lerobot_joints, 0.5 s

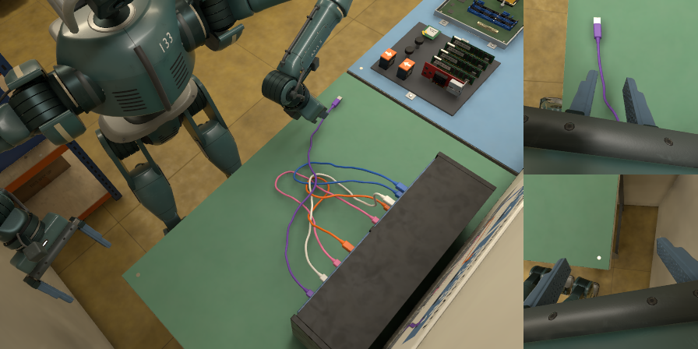R joints 141 99 -122 134 -89 77 -167, 372 -328 1032, 47 22 -85, 44 -90 0, 110. L joints 117 53 -126 133 84 -102 166, 324 317 946, -1 56 -83, 100 1 -1, 34. Torso joints 370. Base. Camera 812 -140 1807, -43 23 -87, 60 79 -9
{"right_j1.pos": 140.7, "right_j2.pos": 98.5, "right_j3.pos": -122.2, "right_j4.pos": 134.0, "right_j5.pos": -89.0, "right_j6.pos": 77.0, "right_j7.pos": -167.4, "right_grip.pos": 100, "left_j1.pos": 116.6, "left_j2.pos": 53.1, "left_j3.pos": -125.6, "left_j4.pos": 133.3, "left_j5.pos": 84.4, "left_j6.pos": -102.3, "left_j7.pos": 165.9, "left_grip.pos": 31, "t1.pos": 370.0, "forward.pos": 0.0, "left.pos": 0.0, "turn_left.pos": 0.0}

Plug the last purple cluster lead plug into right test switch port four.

{"right_j1.pos": 140.7, "right_j2.pos": 98.5, "right_j3.pos": -122.2, "right_j4.pos": 134.0, "right_j5.pos": -89.0, "right_j6.pos": 77.0, "right_j7.pos": -167.4, "right_grip.pos": 100, "left_j1.pos": 113.9, "left_j2.pos": 64.9, "left_j3.pos": -131.2, "left_j4.pos": 130.9, "left_j5.pos": 78.5, "left_j6.pos": -102.8, "left_j7.pos": 169.0, "left_grip.pos": 31, "t1.pos": 370.0, "forward.pos": 0.1, "left.pos": 0.0, "turn_left.pos": 0.0}
